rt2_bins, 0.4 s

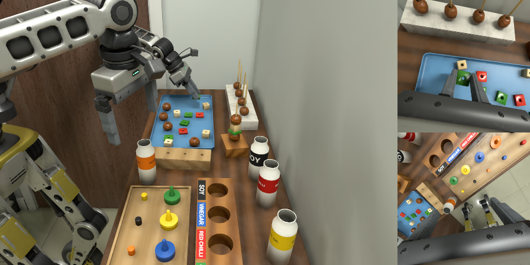R 497 -100 261, 1 9 -100, -24 -97 -9, 110. L 474 453 68, 57 8 -82, 14 -99 0, 28. Base. Camera 743 -558 551, -21 82 -53, 97 25 0

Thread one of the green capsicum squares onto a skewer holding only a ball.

0 128 128 128 128 128 128 0 172 108 177 128 128 137 199 128 128 128
